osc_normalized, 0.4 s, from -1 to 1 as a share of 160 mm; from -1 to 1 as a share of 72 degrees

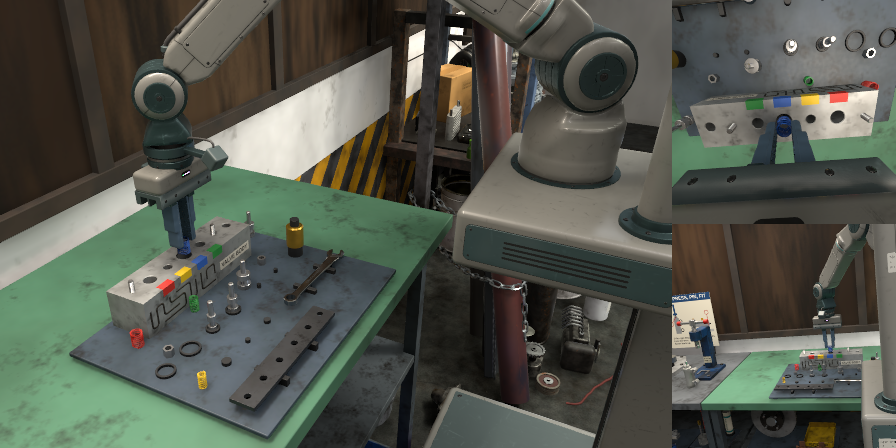R 550 366 107, -1 -1 -100, 0 100 -1, 18. Base. Camera -16 968 556, 40 -79 -47, -89 -45 0

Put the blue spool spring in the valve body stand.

[0.003, 0.006, -0.055, 0.000, 0.000, 0.000, 1.00, 0.000, 0.000, 0.000]
